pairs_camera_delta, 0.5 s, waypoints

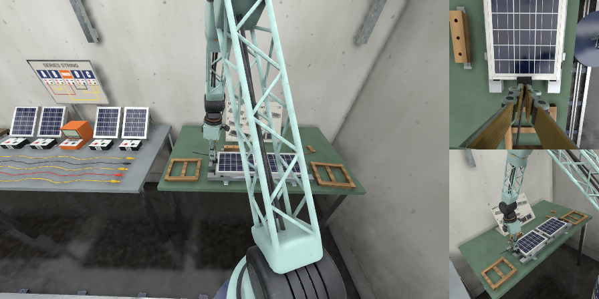R -70 36 998, -6 76 65, -16 64 -76, 5. Base. Camera 1605, 0 -76 -64

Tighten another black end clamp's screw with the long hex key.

position x=-3 y=+3 z=+3 rotation rx=-0.1 ry=+1.1 rz=-1.2 grip=-5 | base forward=+0 left=+0 turn_left=+0.0
